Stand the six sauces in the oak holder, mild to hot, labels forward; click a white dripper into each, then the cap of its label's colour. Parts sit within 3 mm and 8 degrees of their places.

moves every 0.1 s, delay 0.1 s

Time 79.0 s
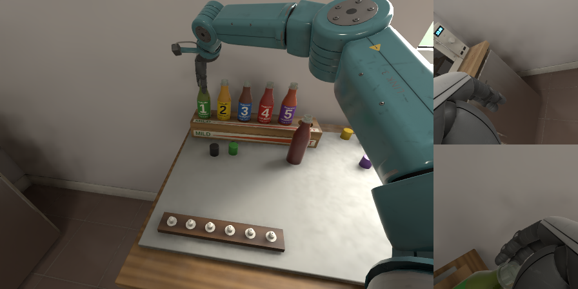C539 R488564404499600505484495599034t515523624i524571625m506572625e548516329 L379532225500600500558500419096t515512623i521394624m504394625e386535154 E464539

R500493500t500497500i500504500m501503500
R500486500m500503500
R500477499
R502471499500498500500
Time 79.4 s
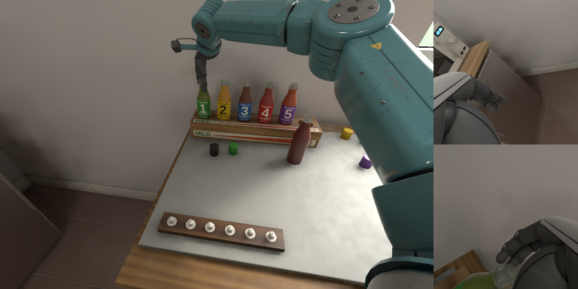C539 R488561404500600505484495599042t515518624i524575625m507575625e547515329 L379532225500600500558500419096t515512623i521394624m504394625e386535154 E464539

R510475495500492500500
R520482489500486500500
R533490482500479500500
R543495477500473501500
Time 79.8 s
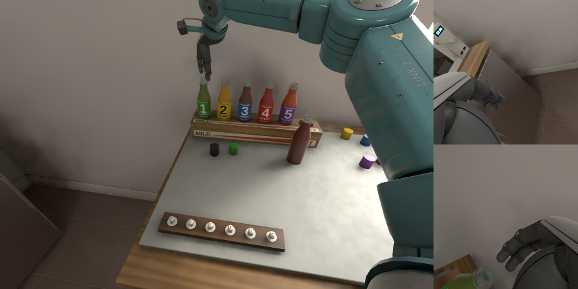C539 R491552402499600505476495597043t515518624i524576625m506576625e554512327 L379532225500600500558500419096t515512623i521394624m504394625e387535154 E464539

R548499474499470500500
R549502473499468500500
R548503473499467500500
R549504473499466500500
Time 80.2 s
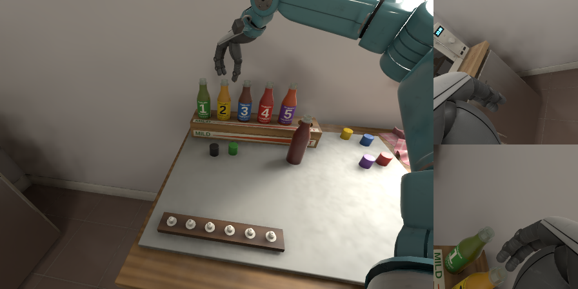C539 R510550391497600504437495577043t515518624i524576625m506576625e580518324 L379532225500600500558500419096t515512623i521394624m504394625e386535154 E464539

R549504473499466500500
R548504473499466500500
R548506474499466500500
R548507474499467500500
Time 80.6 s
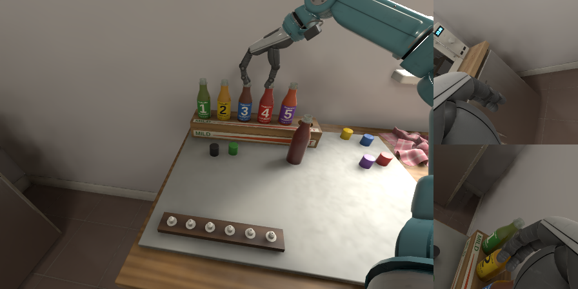C539 R530551380495600503408494539043t515518624i524576625m506576625e596527318 L379532225500600500558500419096t515512623i521394624m504394625e386535154 E464539

R549507473499467500500
R548508473499468499500
R544511476499471499500
R539513479499475499500
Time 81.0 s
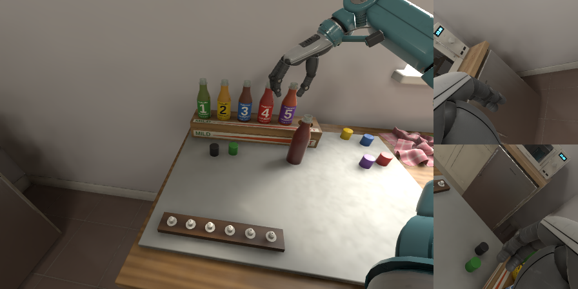C539 R548554370494600501400494499043t515518624i524576625m506576625e602533313 L379532225500600500558500419096t515512623i521394624m504394625e386535154 E464539

R527513485499482499500
R515512492499488499500
R506508497
hold
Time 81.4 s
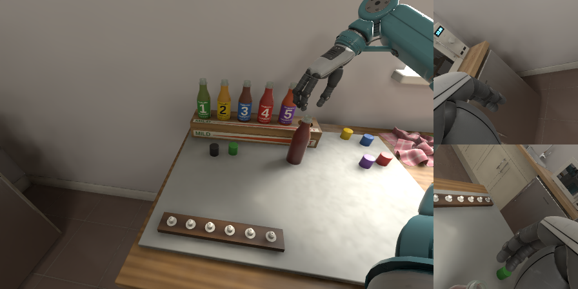C539 R561559363494600499405494468043t515518624i524576625m506576625e604536312 L379532225500600500558500419096t515512623i521394624m504394625e386535154 E464539

hold
R500500500500500500500
hold
R500503500
R500509501
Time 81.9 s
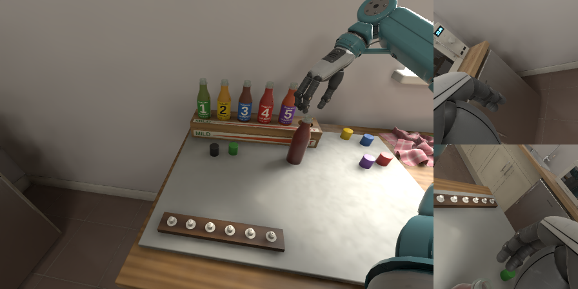C539 R563560362495600498407495465043t515518624i524576625m506576625e604536312 L379532225500600500558500419096t515512623i521394624m504394625e386535154 E464539

R500519501
R500528500
R500529500
R500522500
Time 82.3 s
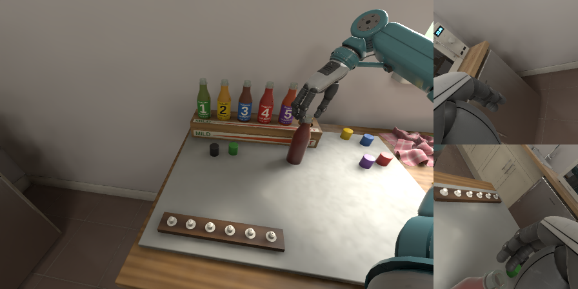C539 R562569362495600498406495465043t515518624i524576625m506576625e606538311 L379532225500600500558500419096t515512623i521394624m504394625e386535154 E464539

R500513500
R500506500
hold
hold
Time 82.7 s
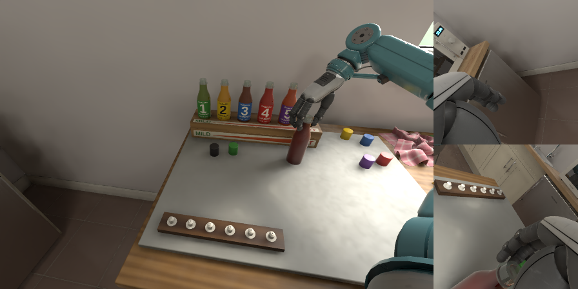C539 R562574362495600498406495465043t515518624i524576625m506576625e607540310 L379532225500600500558500419096t515512623i521394624m504394625e386535154 E464539

Rt500506500i500496500m500495500
hold
Ri500496500m500495500
Rt500505500i500496501m500495500
Rt500504500m500495500
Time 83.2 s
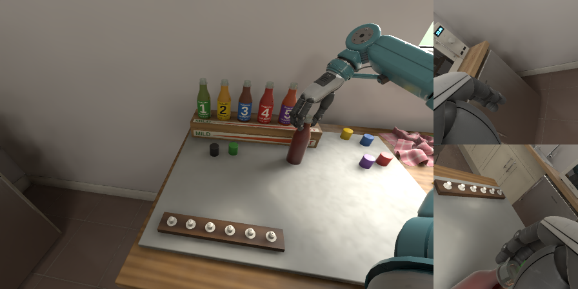C539 R563574362495600498406495465034t515523624i524572625m506571625e607540310 L379532225500600500558500419096t515512623i521394624m504394625e386535154 E464539

Rt500504500i500496500m500495500
Rt500504500i500494500m500495500
Rt500504500i500493500m500495500
Rt500504500m500495500
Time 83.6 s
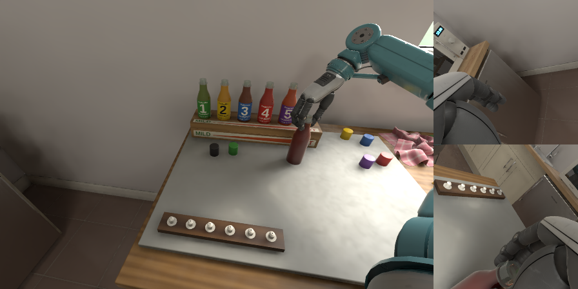C539 R563574363495600498406495465026t515526624i524569626m506566625e607540310 L379532225500600500558500419096t515512623i521394624m504394625e386535154 E464539

Rt500499500i500494500m500500499
Rt500503499i499497499m500498499
Rt501510497i499495498m500495498
Rt502517495i498494497m500492497
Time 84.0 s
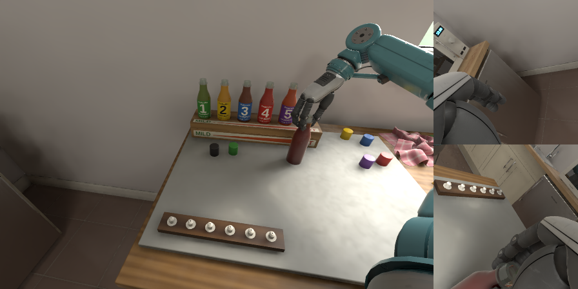C539 R562574363495600498406495465022t515527625i524563626m506564625e607540310 L379532225500600500558500419096t515512623i521394624m504394625e386535154 E464539

Rt501513497i499495498m500494498
Ri499494499
hold
Ri499494498
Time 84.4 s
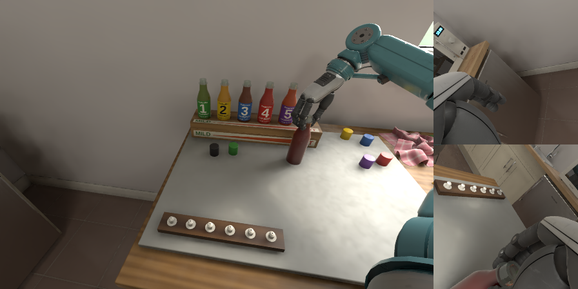C539 R562574362495600498406495465019t515529624i524563626m507563625e607540310 L379532225500600500558500419096t515512623i521394624m504394625e386535154 E464539

hold
hold
hold
R500494500500501500500
R500487500500505500500
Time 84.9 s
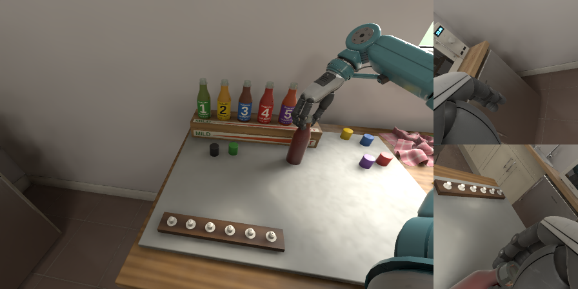C539 R563574362495600498406495465019t515529624i524563625m507563625e607540310 L379532225500600500558500419096t515512623i521394624m504394625e386535154 E464539

R501478501500515500500t501513497m499494498
R502471503500524500500t501515496i499493498m499493497
R504471506500531500500t501516495i499492498m500492497
R505474509500534500500t501517495m500491497
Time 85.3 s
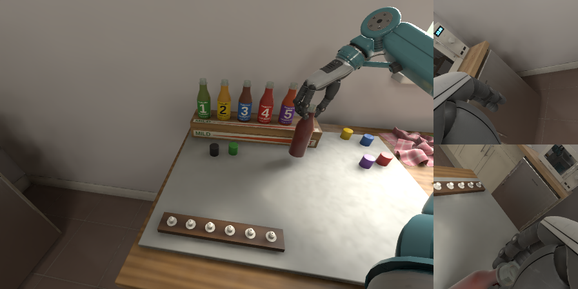C539 R563565364495600499401495489019t515530624i524563625m506563625e609541308 L379532225500600500558500419096t515512623i521394624m504394625e386535154 E464539

R506477511500535500500
R506480513500535500500e506505493
R507483514500535500500e505503494
R507484514500535500500e504502495
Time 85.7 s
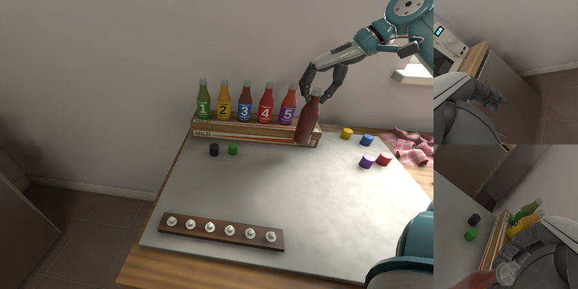C539 R566556369496600502408495539018t515530624i525563625m506563626e611545304 L378533225500600500558500419096t515512623i521394624m504394625e386535154 E464539

R508486514500535500500e503501498
R508486515500535500500e501499499
R508488516500535500500e499496501
R507488516501535500500
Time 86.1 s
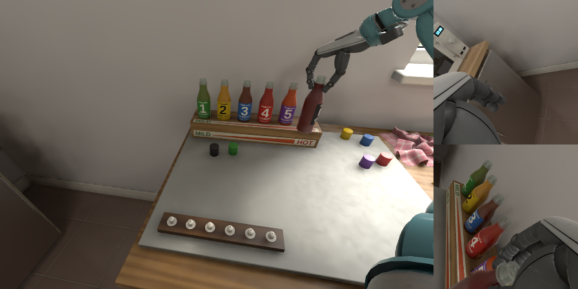C539 R569550375497600504439495579018t515530624i525563625m506563626e612545303 L378533225500600500558500419096t515512623i521394624m504394625e386535154 E464539

R508489517501535500500
R508490517500535500500
R508492518500535500500
R509495518500535500500
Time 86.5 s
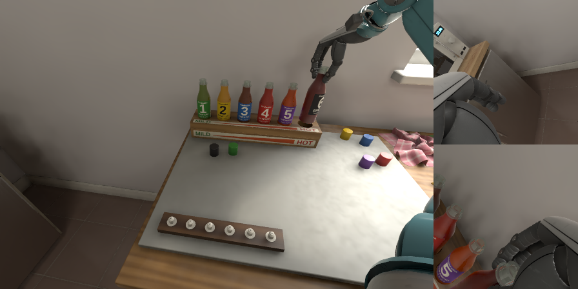C539 R573547382499600505485495599018t515530624i525563625m506563626e610541306 L378533225500600500558500419096t515512623i521394624m504394625e386535154 E464539

R509499518500535500500
R509504517500535500500
R507512513501533500500
R504518509501530500500e489497512
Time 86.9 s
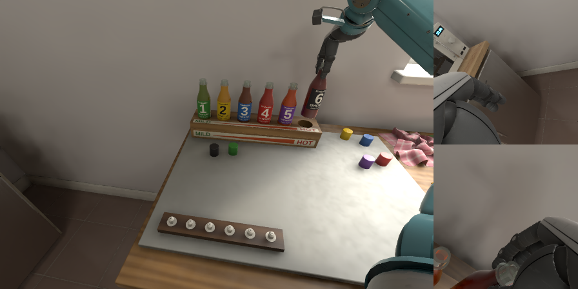C539 R577547390502600504534496594018t515530624i525563625m506563626e605535311 L378533225500600500558500419096t515512623i521394624m504394625e386535154 E464539

R502518505500522500500
R500514502500514500500
R500506500500507500500
hold
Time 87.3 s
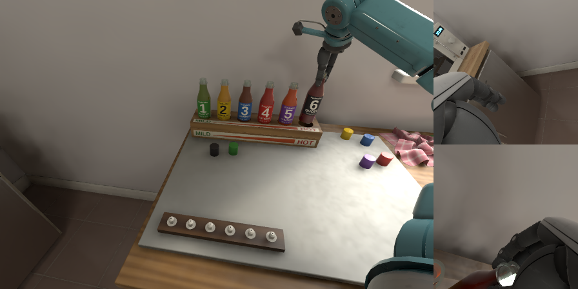C539 R577554391503600504559495580018t515530624i525563625m506563626e602534314 L379532225500600500558500419096t515512623i521394624m504394625e386535154 E464539

hold
hold
R500502500500498500500
R501505499500497500500
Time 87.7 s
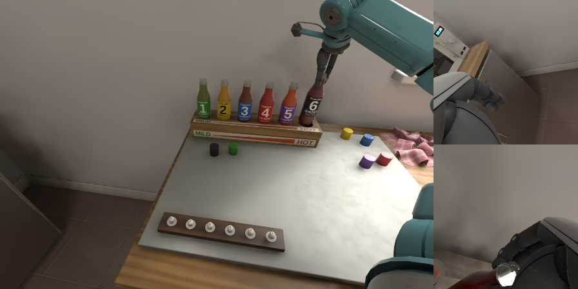C539 R577554391503600504560495580018t515530624i525563625m506563626e601533314 L379532225500600500558500419096t515512623i521394624m504394625e386535154 E464539

R501507499
R500507500
R499507500
R500506500
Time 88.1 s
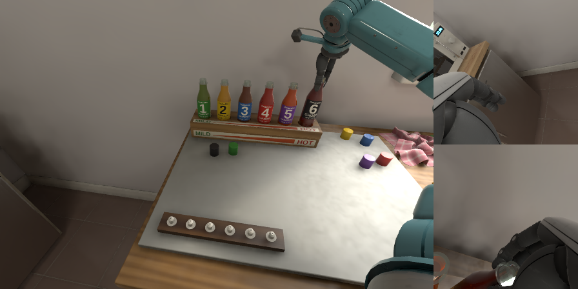C539 R578558391503600504558495581018t515530624i525563625m506563626e603535313 L379532225500600500558500419096t515512623i521394624m504394625e386535154 E464539

R500503500
hold
hold
R500505499
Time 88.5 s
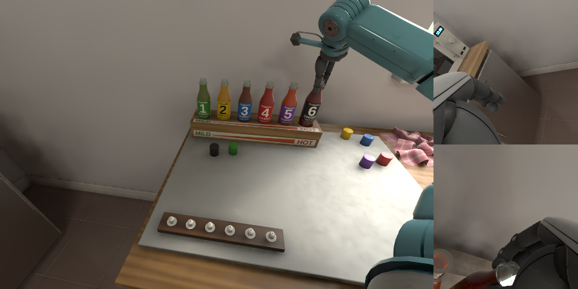C539 R578559391503600504558495581018t515530624i525563625m506563626e603535313 L379532225500600500558500419096t515512623i521394624m504394625e386535154 E464539

R499510499
R499510500
R499507500t501512496i498494498m500493497
R500504500t500504499i499498499m500498499
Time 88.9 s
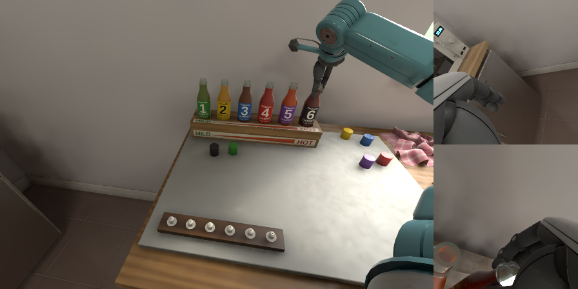C539 R577563391503600504558495581018t515530624i525563625m506563626e604536313 L379532225500600500558500419096t515512623i521394624m504394625e386535154 E464539

Rt500499500i500501500m500501500
Rt500499500i501502500m500502500
Rt500499500i500502500m500502500
Rt500498500i500502500m500503500
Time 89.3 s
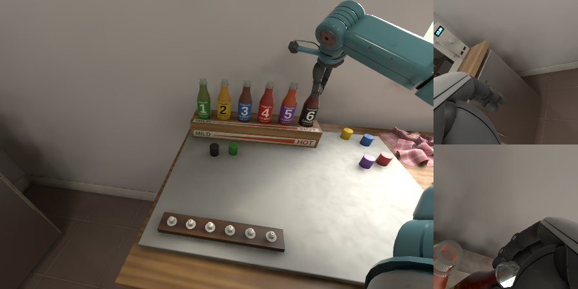C539 R577563391503600504558495581022t515528624i525564625m506565626e604537312 L379532225500600500558500419096t515512623i521394624m504394625e386535154 E464539

Rt500495500i500506500m500506500
Rt500492500i500507500m500507500
Rt500494500
Rt500498500i499503500
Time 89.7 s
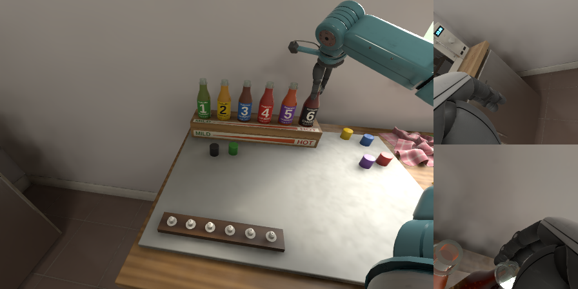C539 R577563391503600504558495581034t515522625i525570625m506571626e604537312 L379532225500600500558500419096t515512623i521394624m504394625e386535154 E464539

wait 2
R500499500
R500493500
R500484499t500504500i500497500m500496500
R499473499500498500500t500506500i500495500m500494500
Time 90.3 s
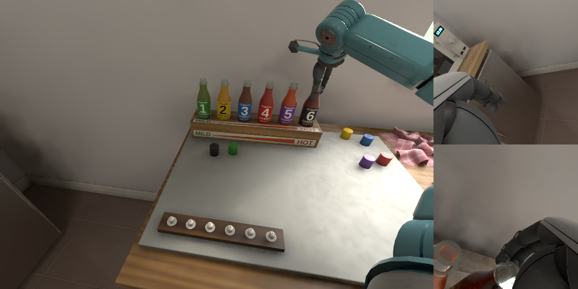C539 R577563391503600504558495581036t515521625i524572625m506573626e604536313 L379532225500600500558500419096t515512623i521394624m504394625e386535154 E464539

R496466497500495500500t500506500i500495500
R487470490501490500500t500502500i500499500m500498499
R477480481501484499500t501507498i500497499m500496498
R467493472500479499500t500502499i500499499m500498499
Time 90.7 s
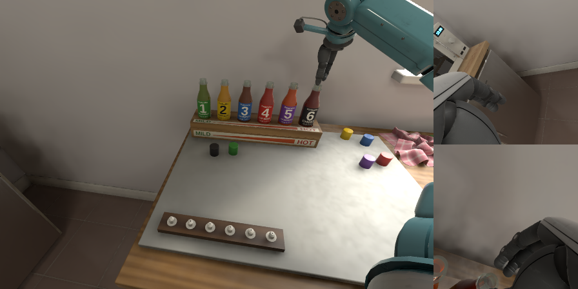C539 R575550390502600505552495585025t515527625i524568625m506567626e602533313 L379532225500600500558500419096t515512623i521394624m504394625e386535154 E464539

R459503467500476500500t501508498i500495499m500495499
R456511464500475500500t501511497i499494499m500494498
R457515464500474500500t501513496i499493499m500493498
R457516464500473500500t499494502i500502501m500504501
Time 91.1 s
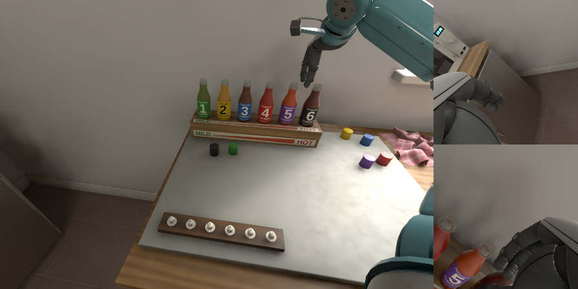C539 R562549379502600506526493596017t516532623i524565624m506563624e606536310 L379532225500600500558500419096t515512623i521394624m504394625e386535154 E464539

R457517465499472501500
R457519465499471501500m500506502
R457520465500471501500
R457520465500471501500
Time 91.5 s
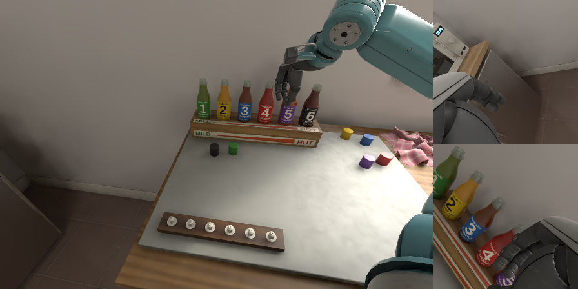C539 R542557362500600507482493598020t515530624i524565625m506565625e608540308 L379532225500600500558500419096t515512623i521394624m504394625e386535154 E464539

R457520465499471501500
R457521465500471501500
R458521465500470501500
R458522465499470501500
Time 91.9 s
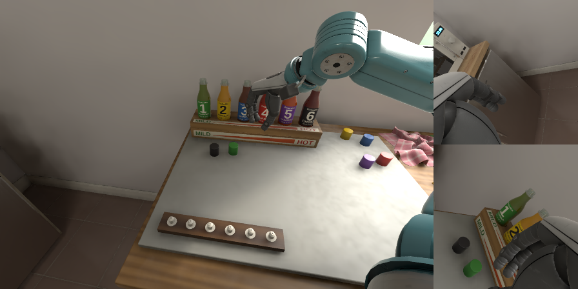C539 R524565347496600507444492582022t515528625i524565625m506566625e608540308 L379532225500600500558500419096t515512623i521394624m504394625e386535154 E464539

R457522466499471501500e487493513 Le499500500
R457522466500471501500e482491518
R457522466500472501500e478490521
R458522466499473502500
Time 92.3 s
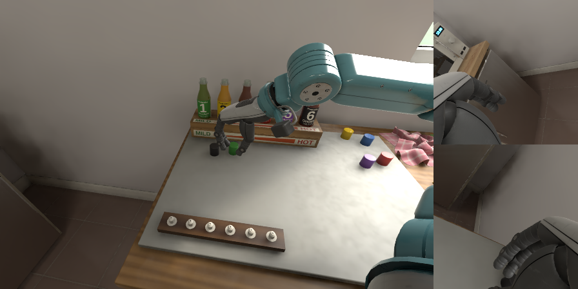C539 R506574333494600505415492552022t515528625i524565625m506566625e603536313 L379532225500600500558500419096t515512623i521394624m504394625e387534154 E464539

R458524466499473502500
R458525467500473501500e460485524
R458525468500474501500e453482524
R461525469499477501500e450480519 Le501500499
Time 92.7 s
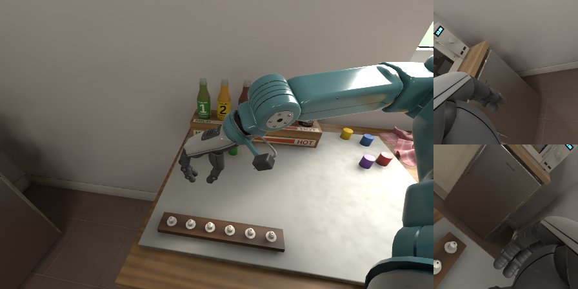C539 R489584319491600502402491516022t515528625i524565625m506566625e589531323 L379532225500600500558500419096t515512623i521394624m504394625e387535154 E464539

R466525473499479501500e451483515
R477522482499484501500
R487516490500489501500
R495509496e489498503
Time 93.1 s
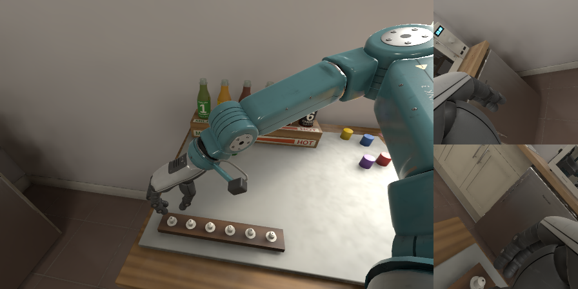C539 R476593307490600499401490486022t515528625i524565625m506566625e570525329 L379533225500600500558500419096t515512623i521394624m504394625e387535153 E464539

hold
hold
hold
hold
hold
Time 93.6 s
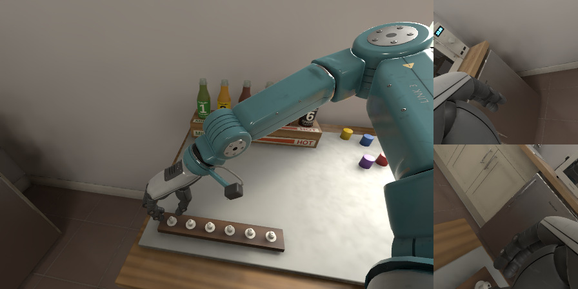C539 R474596307490599499402490482022t515528625i524565625m506566625e567524330 L378533225500600500558500419096t515512623i521394624m504394625e387535153 E464539

R500506500499499500500
R500513500
R500517500e493503502
R500515501e493500502 Le498501502
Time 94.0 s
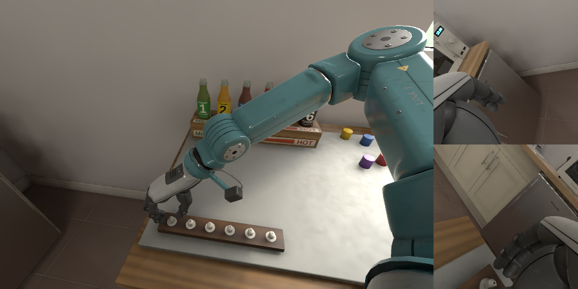C539 R474598306490599498402490481022t515528625i524565625m506566625e567526330 L378533225500600500558500419096t515512623i521394624m504394625e387535153 E464539

R500509500e496500501
Re497500500
hold
Rt500504500i500498500m500498500
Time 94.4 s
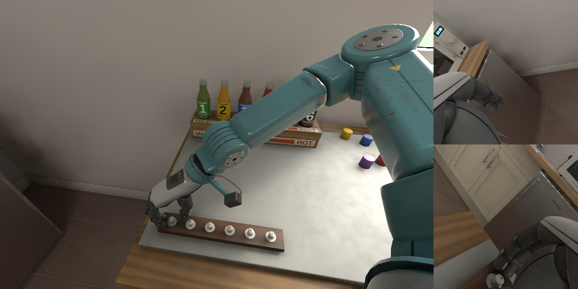C539 R474602307490599498402490481023t515528625i524565625m506566625e565526331 L378533225500600500558500419096t515512623i521394624m504394625e386535154 E464539

Rt500506500i500496500m500496500
Ri500496500m500496500
Rt500506500i500495500m500496500
Rt500506499i500495500m500496500
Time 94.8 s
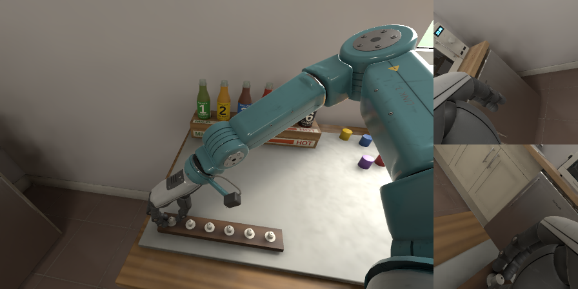C539 R474603307490599498402490481016t515531625i524562625m506563625e564526331 L378533225500600500558500419096t515512623i521394624m504394625e387535154 E464539

Rt500506499i500495500m500496500
Rt500506500i500495500m500496500
Ri500495500m500495500
Rt500501500i500499500m500499500
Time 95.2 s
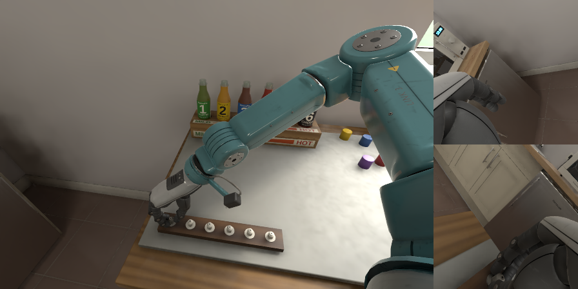C539 R474603307490599498402490481007t515536625i524557626m506558625e564526331 L378533225500600500558500419096t515512623i521394624m504394625e387535154 E464539

Rt501504498i499498499m500498499
Rt501508496i499497498m500497497
Rt501511496i499496498m500496498
Rm500496498
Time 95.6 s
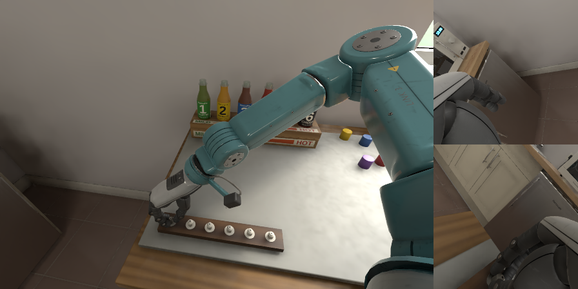C539 R474603307490599498402490481005t515537624i524556625m506558625e564526331 L378533225500600500558500419096t515512623i521394624m504394625e387535154 E464539

Ri499495498m500495498
hold
hold
hold
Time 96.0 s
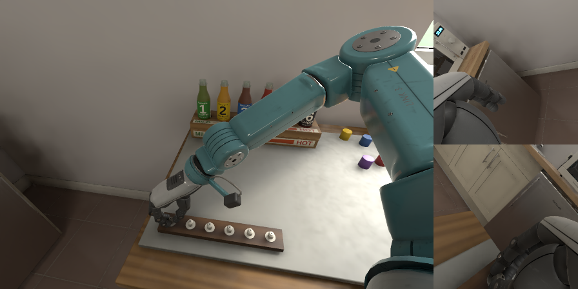C539 R474603307490599498402490481004t515538624i524555625m507557625e564526331 L378533225500600500558500419096t515512623i521394624m504394625e387535154 E464539

hold
R500501501
hold
hold
R500494501
